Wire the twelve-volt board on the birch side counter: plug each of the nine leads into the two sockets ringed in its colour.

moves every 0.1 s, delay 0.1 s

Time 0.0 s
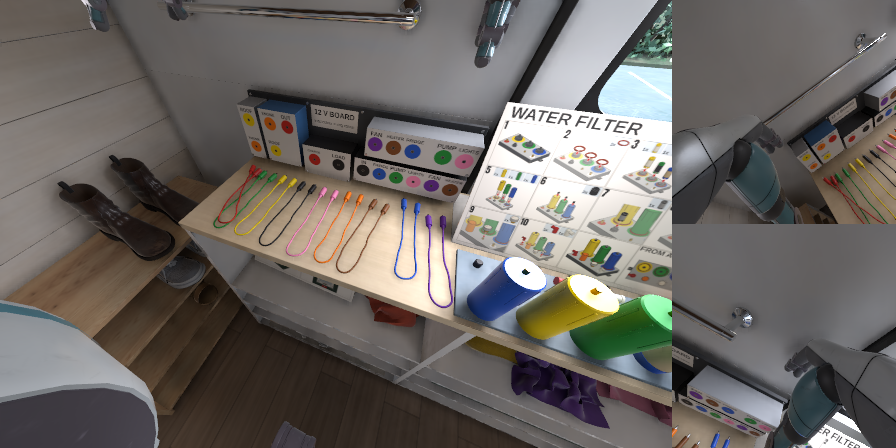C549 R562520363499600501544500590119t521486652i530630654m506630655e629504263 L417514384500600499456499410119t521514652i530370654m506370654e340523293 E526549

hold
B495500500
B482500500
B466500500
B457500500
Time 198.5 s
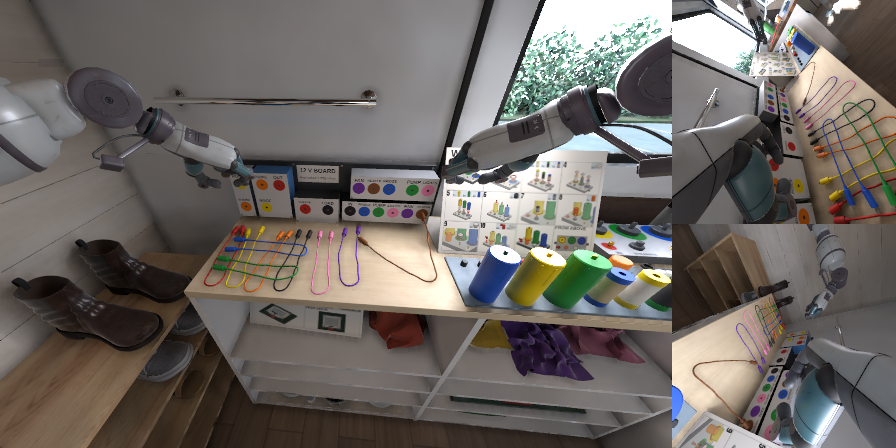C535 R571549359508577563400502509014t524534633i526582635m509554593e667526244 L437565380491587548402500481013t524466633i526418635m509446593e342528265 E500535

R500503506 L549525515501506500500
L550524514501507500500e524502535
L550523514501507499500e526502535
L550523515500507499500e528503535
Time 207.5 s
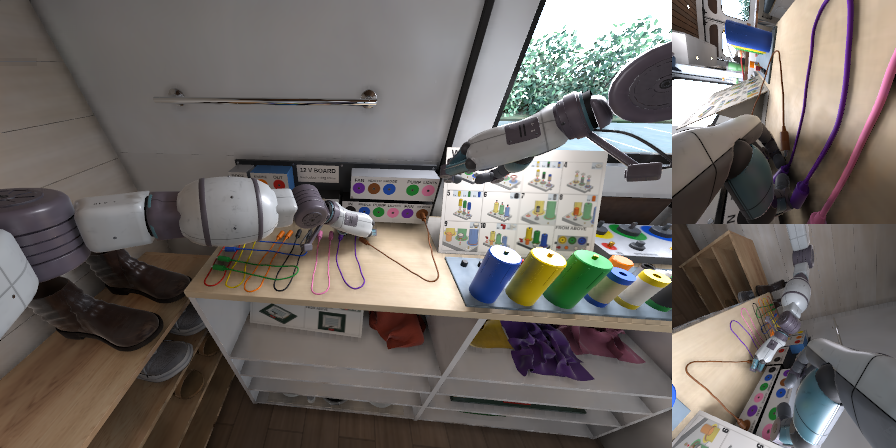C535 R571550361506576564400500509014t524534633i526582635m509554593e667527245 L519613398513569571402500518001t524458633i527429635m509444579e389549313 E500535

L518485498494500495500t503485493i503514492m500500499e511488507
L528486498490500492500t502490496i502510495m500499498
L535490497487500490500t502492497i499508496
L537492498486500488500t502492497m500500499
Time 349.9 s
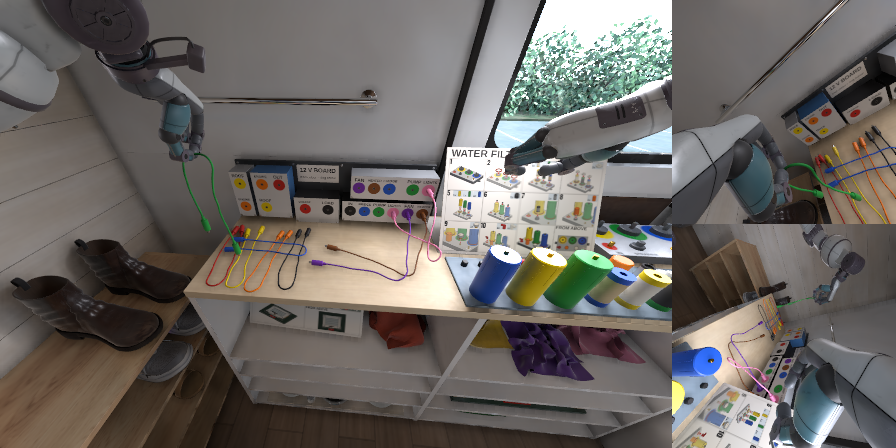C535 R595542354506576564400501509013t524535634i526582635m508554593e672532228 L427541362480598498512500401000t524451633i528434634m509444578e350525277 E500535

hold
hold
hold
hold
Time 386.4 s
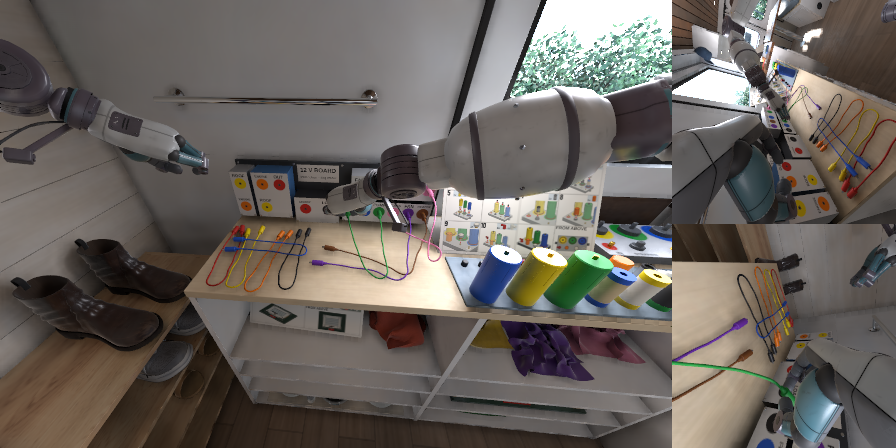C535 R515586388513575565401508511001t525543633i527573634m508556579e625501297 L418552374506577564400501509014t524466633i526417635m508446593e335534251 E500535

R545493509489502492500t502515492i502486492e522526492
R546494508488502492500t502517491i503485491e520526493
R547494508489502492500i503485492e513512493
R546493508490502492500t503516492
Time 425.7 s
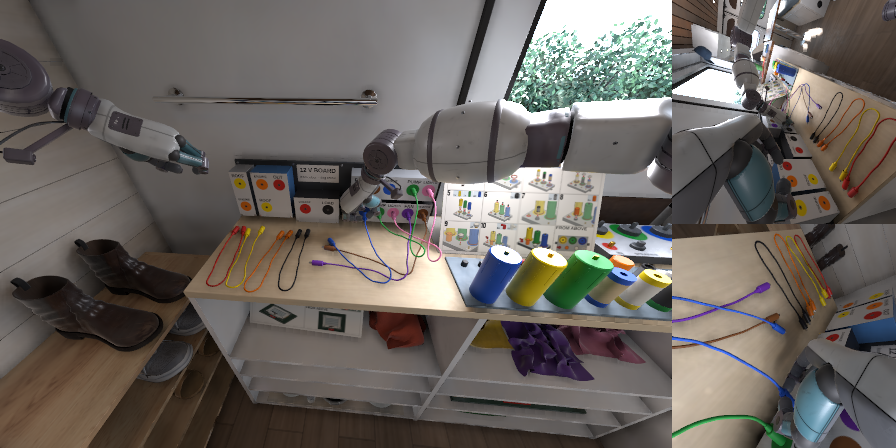C535 R525601401538583540408538509001t524543633i527572635m508556578e611517311 L418552374506577564400500509013t524466633i526418635m509446593e335533250 E500535

R500500505
R500500505
hold
Rt501509496
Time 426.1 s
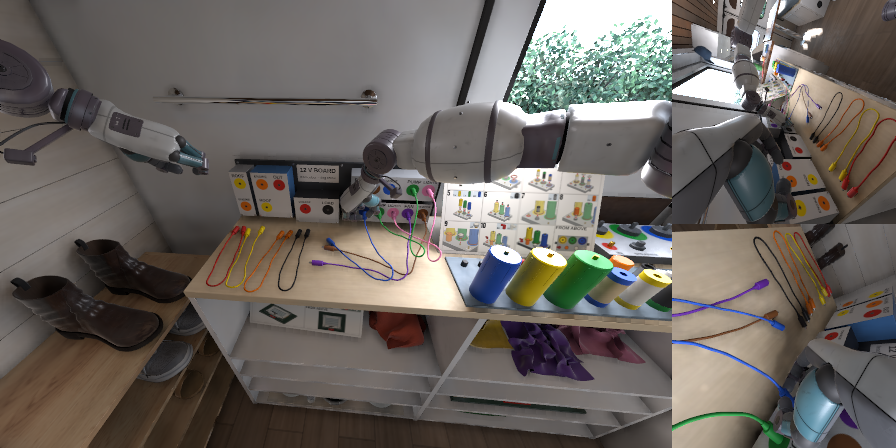C535 R525601403538583540408538508001t525543633i527572635m508556578e611517311 L418552374506577564400500509013t524466633i526418635m509446593e335533250 E500535

Rt501511495i502490494
Rt501513494i502488493
Rt502514493i503487492
Rt502516492i503485491
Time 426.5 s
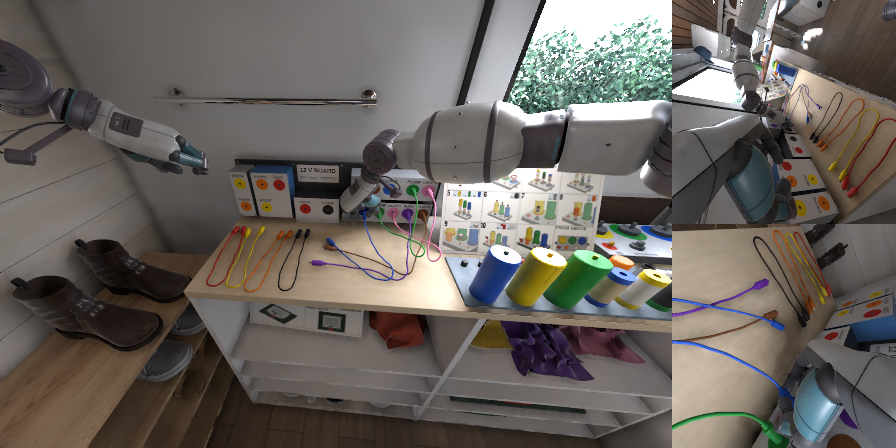C535 R525601403538583541408538508001t525543633i527572635m508556578e611517311 L418552374506577564400500509013t524466633i526418635m509446593e335533250 E500535

Rt502518491i503484490
R500500503
R500500504t502516492i502485491
R500501503i497485491
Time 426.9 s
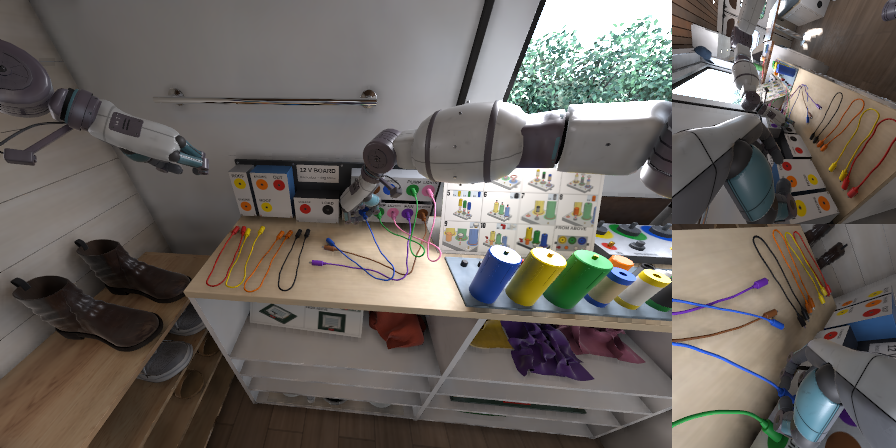C535 R525601404538583541408537509000t525544632i534571634m508556578e611517312 L417552374506576564400500509013t524466633i526418635m509446593e335533250 E500535

Rt502517492
Rt503517492
hold
hold
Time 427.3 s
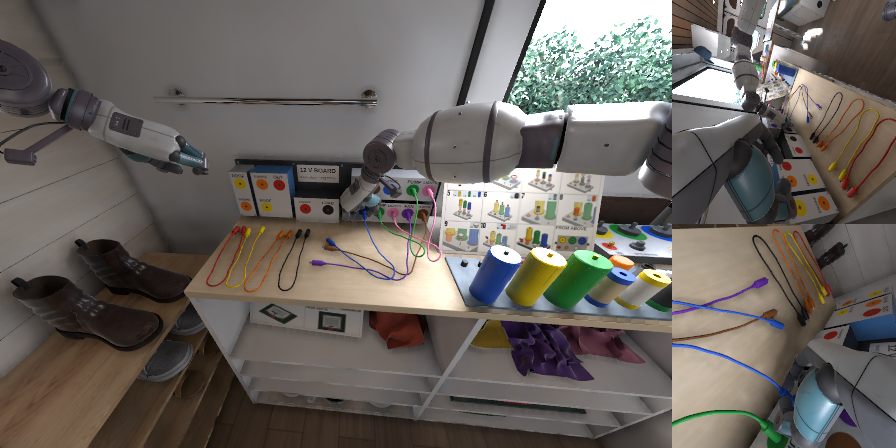C535 R525601403538583540408538508000t525544633i528572635m508556578e611518311 L418552374506577564400500509013t524466633i526418635m509446593e335533250 E500535

hold
R500500503t504525486i504477485m500500501
R500500505t505527484i505475483
R500500506t505528484i505474482
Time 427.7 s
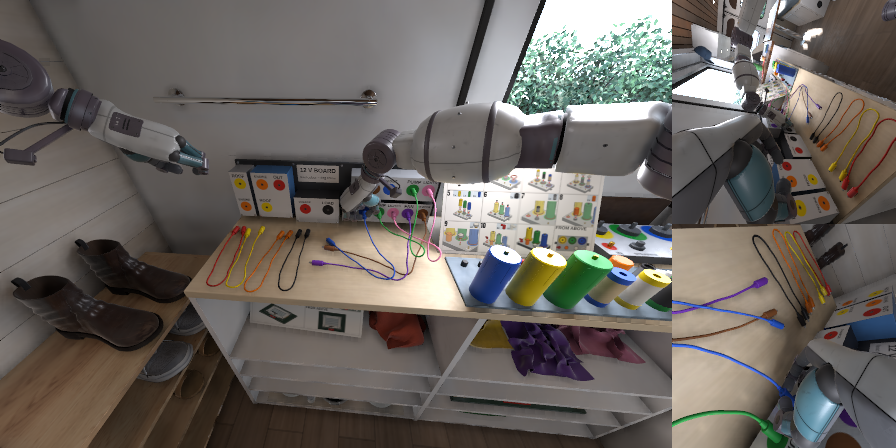C535 R525601404538583540408538508000t525544633i528572635m508556579e610518312 L418552374506576564400500509013t524466633i526418635m509446593e335533250 E500535

R501500507
R501499508
R502499508t503528484
hold
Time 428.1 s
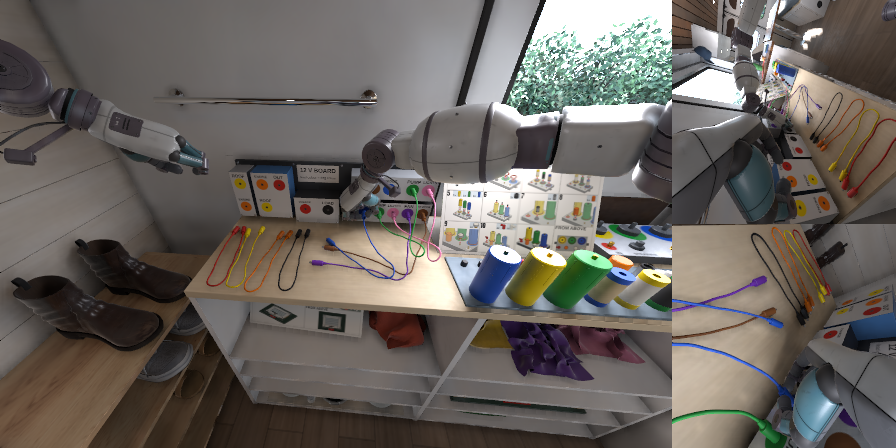C535 R525601405538583540408538508000t527544633i527572635m508556579e610518312 L418552374506576564400500509013t524466633i526418635m509446593e335533250 E500535

hold
R501499504
R501499503
hold
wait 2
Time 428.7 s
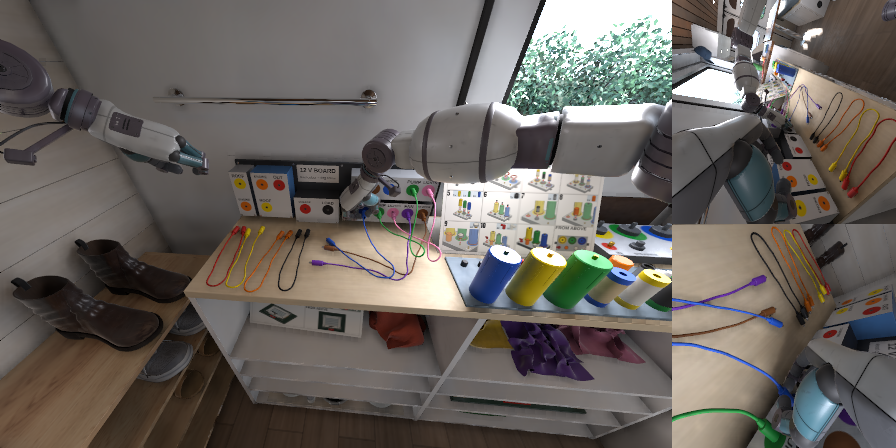C535 R525601405538583540408537508000t527544633i527572635m508556579e610519312 L418552374506576564400500509013t524466633i526418635m509446593e335533250 E500535

R501499502
R501499501t501521489i504479487
Rt500507497i501492496
Rt500499500i500499500
R501500501i500501500
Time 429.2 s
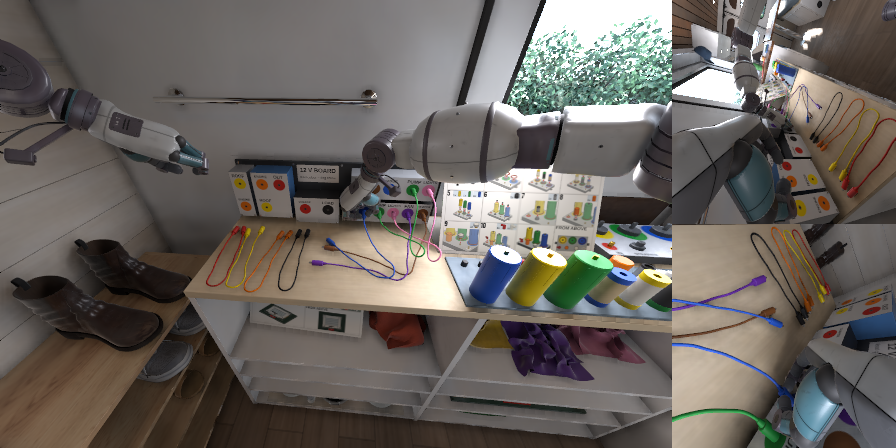C535 R525601405537583540408537508000t527544633i527572635m508556579e610518312 L418552374506577564400500509013t524466633i526418635m509446593e335533250 E500535

hold
Rt500500499i500501500
Rt500498500i500503500
Rt500496500i499504500
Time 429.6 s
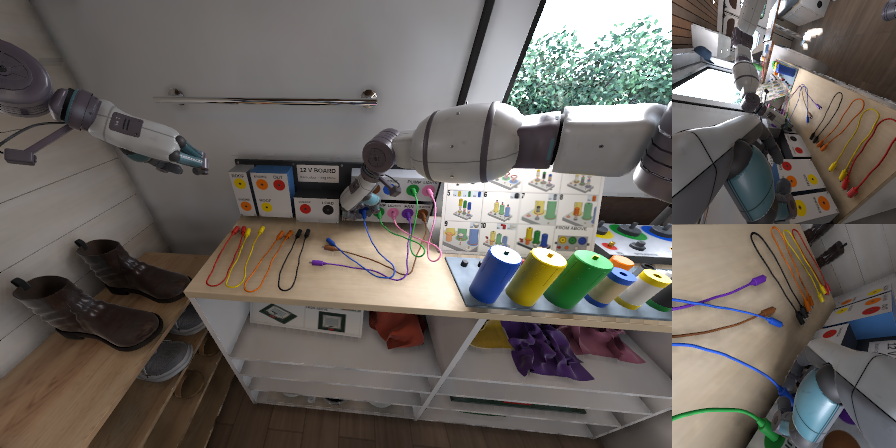C535 R525601405538583541408537509003t527542633i527574635m508556579e610518312 L418552374506577564400500509013t524466633i526418635m509446593e335533250 E500535

hold
Rt500498500i500501500
Rt501500500
R500500497t500501500
R499500495
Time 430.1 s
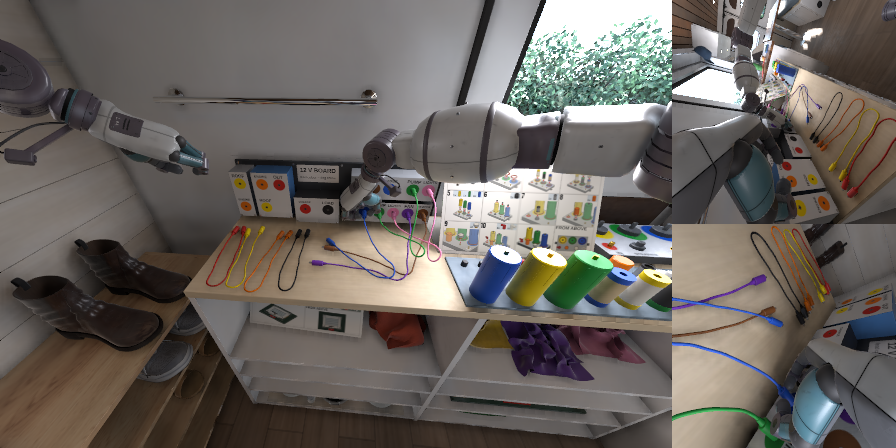C535 R525601405538583540408538509008t527539633i527577635m508556579e610518312 L418552374506577564400500509013t524466633i526418635m509446593e335533250 E500535

Rt499500500m500499504
R500499498t498499500i499501500m500498508
R500500499t498499500m500498509
Rt498503500i500496500m500499510
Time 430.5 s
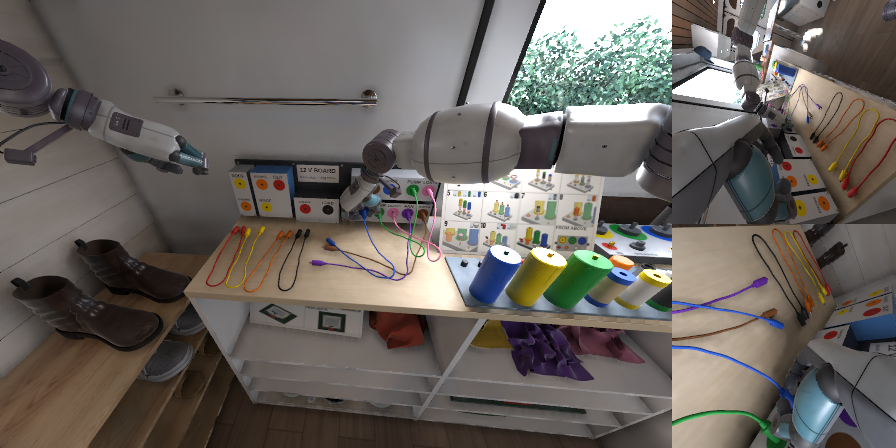C535 R525601404538583541408538509007t526539633i527577635m508555583e611518312 L418552374506577564400500509013t524466633i526418635m509446593e335533250 E500535

Rt499505500
Rt499505500i501495500
Rt499504500i500498500m500501501
Rt500503498i501495498m500501500
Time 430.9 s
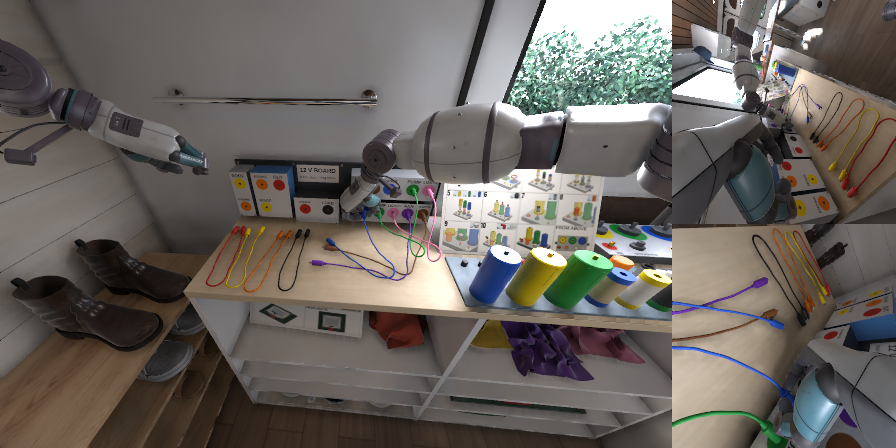C535 R525601403538583540408538509001t524542634i527574636m508554593e611518311 L418552374506577564400500509013t524466633i526418635m509446593e335533250 E500535

Rt502514492i503485491m500500497
Rt503524485i505476484m500499496
Rt504526484i505475483m500500496
Rt504527484i505474484m500500496
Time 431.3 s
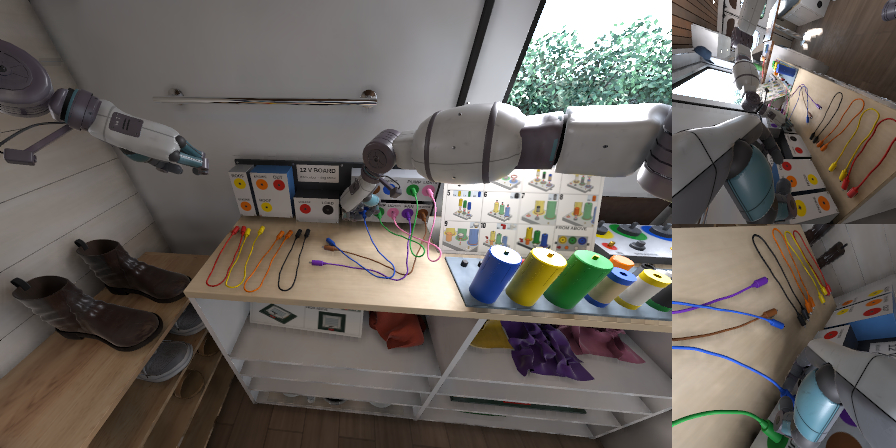C535 R525601404538583540408537509000t524544632i528572635m509554589e611518311 L418552374506577564400500509013t524466633i526418635m509446593e335533250 E500535

Rm500500496
Ri505475483m500500496
Ri505475482m500500496
hold
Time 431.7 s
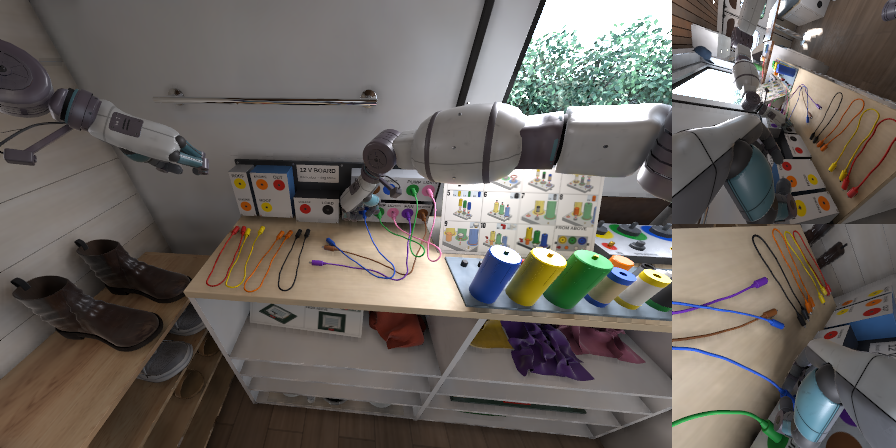C535 R525601403538583540408537509000t524544633i527572635m509554585e611518311 L418552374506577564400500509013t524466633i526418635m509446593e335533250 E500535

R499500501t505527483m500500496
R499500503
R499499504
R499499506m500501498
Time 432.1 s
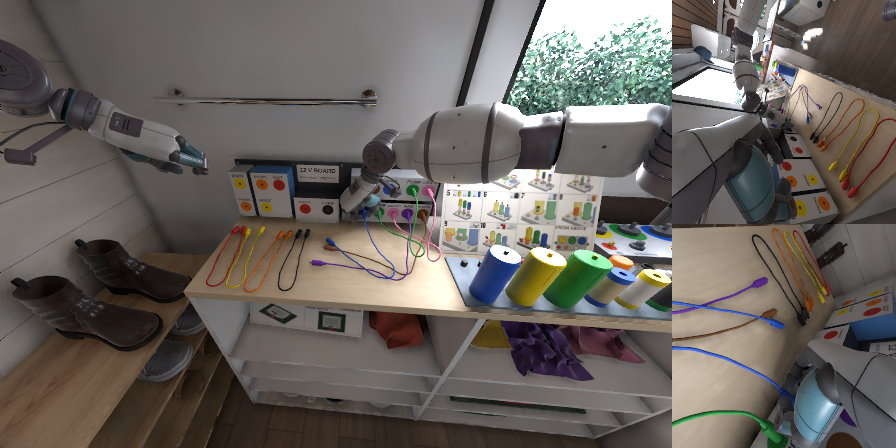C535 R525601404538583540408537509000t525544633i527571635m509554580e610518312 L417552374506576564400500509013t524466633i526418635m509446593e335533250 E500535

hold
hold
hold
R500500501e499494499
R500500500e500496499
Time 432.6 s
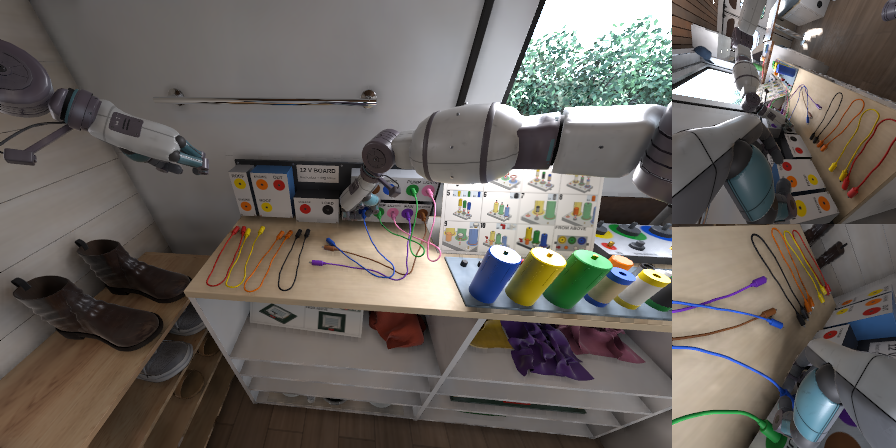C535 R525601404538583540408537509000t526544633i527571635m509555579e610518312 L417552374506576564400500509013t524466633i526418635m509446593e335533250 E500535

R499499500
hold
hold
hold
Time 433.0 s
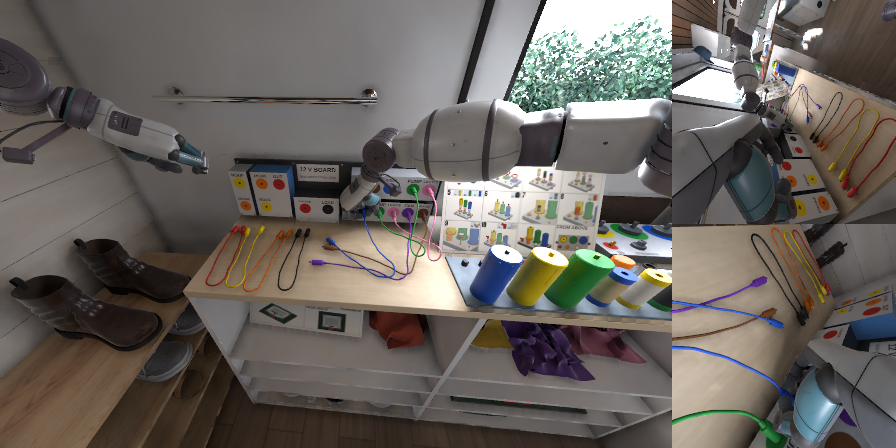C535 R525601404538583540408537509000t525544633i527572635m509555579e610517311 L418551373506577564400500509013t524466633i526418635m509446593e335532250 E500535

hold
Rt502515492i503486492
Rt500501500i500499500
R499500500t500499500i499500500
Ri499501500
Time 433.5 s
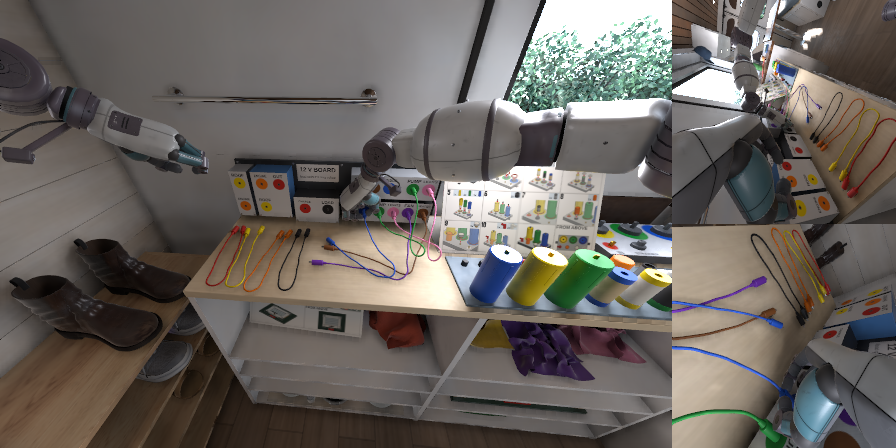C535 R525600404538583540408537509001t525542633i529572636m509555579e610517312 L418551373506577564400500509013t524466633i526418635m509446593e335533250 E500535

Rt500500499i499501499
Rt500500499
Rt500496499i499505499m500500501
Rt499491500i498510500m500499507
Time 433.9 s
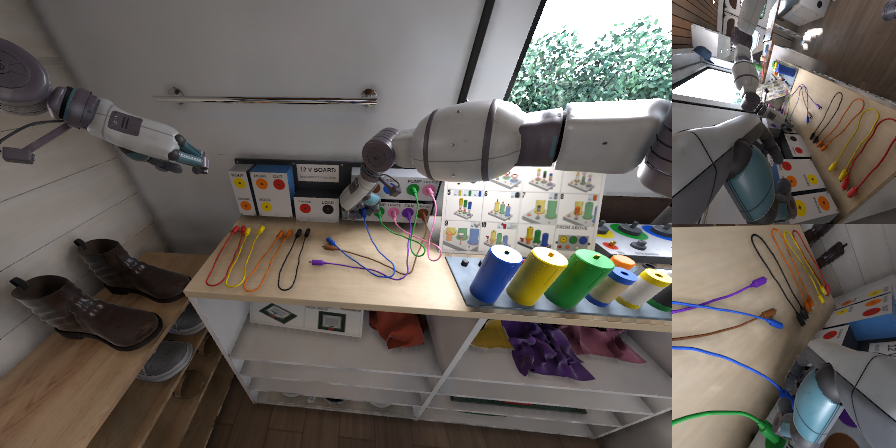C535 R525601404538583540408537509003t525541633i527574635m509555579e610517312 L418551373506577564400500509013t524466633i526418635m509446593e335533250 E500535

R500500500t499490500i499509500m500500507
Rt499496500i499504500m500500507
Rm500500507
Rt500502500m500500506
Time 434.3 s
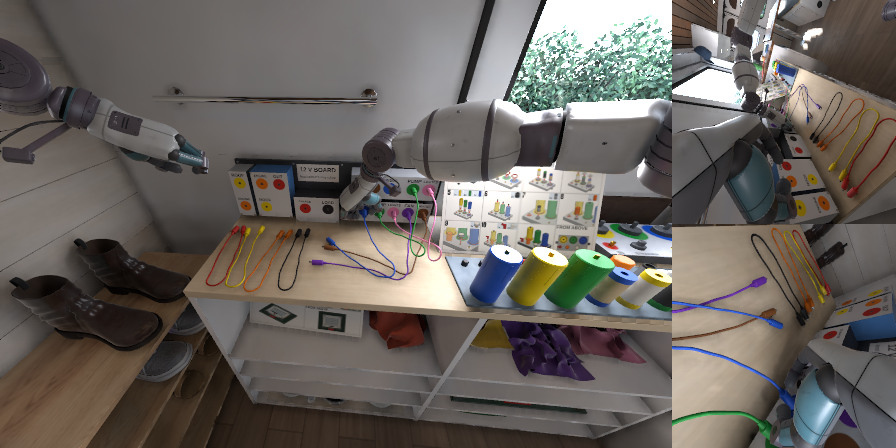C535 R525601404538583540408538509016t524533633i526583635m509555587e610517312 L418552373506577564400500509013t524466633i526418635m509446593e335533250 E500535

R499496499m500500505
R496490497
R492483494
R490479493
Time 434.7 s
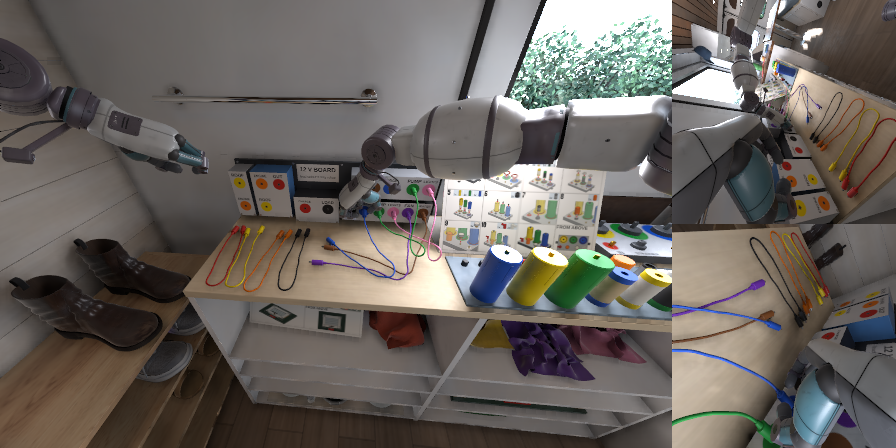C535 R523597403538583541408537508014t524534633i526582635m509554593e610515311 L418552373506577564400500509013t524466633i526418635m509446593e335532250 E500535

R491479494e497486498
R494484496
R497492497
R499498498
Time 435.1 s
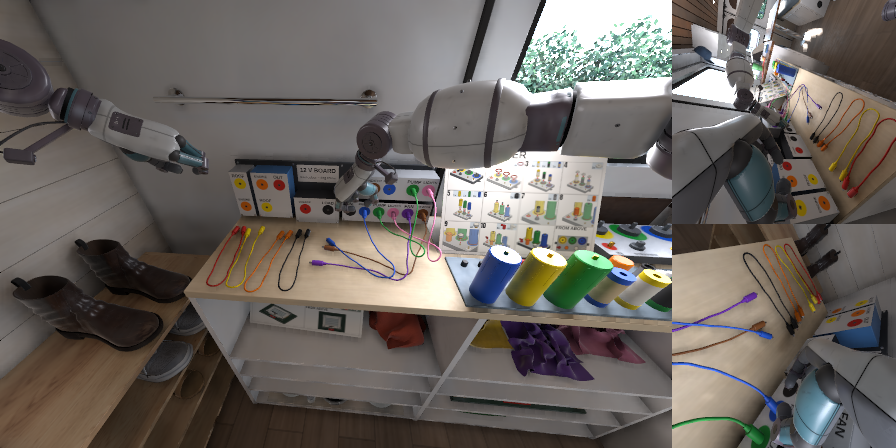C535 R520591401538583541408538509014t524534633i526582635m509554593e609512311 L418552374506577564400500509013t524466633i526418635m509446593e335533250 E500535

hold
hold
R500500500
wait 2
R498501498t500496500i500504500
R496502496499500501500t500492501i499507500
